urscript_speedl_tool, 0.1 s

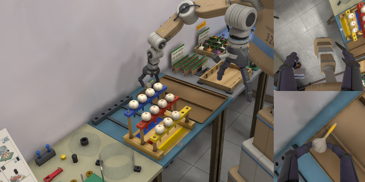R -13 936 1493, -21 95 22, 98 19 11, 34, tips 0 -25 146, 0 25 146. L 269 565 858, 0 100 0, -40 0 92, 126, tips 0 75 146, 0 -74 147. Base. Camera 994, -4 54 84, 100 8 0

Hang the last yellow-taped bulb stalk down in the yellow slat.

speedl(in_tool([-0.039, 0.016, -0.256, 0.39, -0.74, 0.24]), a=5) # right
rq_move(216) # right
set_thumb([0.000, 0.000, 0.000]) # right
set_index([0.000, 0.000, 0.000]) # right
speedl(in_tool([-0.003, 0.004, -0.002, 0.00, 0.00, 0.00]), a=5) # left
rq_move(0) # left
set_thumb([0.000, 0.000, 0.000]) # left
set_index([0.000, 0.000, 0.000]) # left
set_base([0.000, 0.000, 0.00])
